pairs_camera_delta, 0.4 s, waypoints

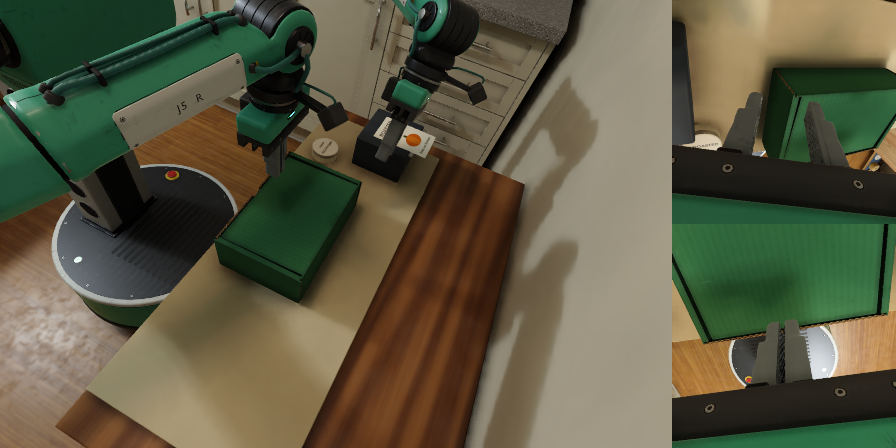R -93 -89 572, -13 59 80, -43 69 -58, 3. L 89 -130 656, -36 78 51, -34 40 -85, 38. Base. Camera 578, 13 -59 -80

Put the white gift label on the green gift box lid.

R: position x=+0 y=+0 z=+1 rotation rx=+0.0 ry=-0.1 rz=+0.1 grip=+3 | L: position x=+90 y=-50 z=+42 rotation rx=-16.6 ry=-7.5 rz=+1.8 grip=+17 | base forward=+0 left=+0 turn_left=+0.0
